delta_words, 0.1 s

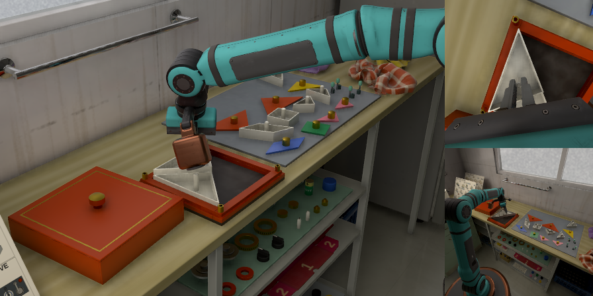R -66 638 1209, 1 98 21, 100 0 -4, 11. Base. Camera 1507, 0 46 89, 100 -1 0

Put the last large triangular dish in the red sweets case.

R down 7 close 11 B500500500
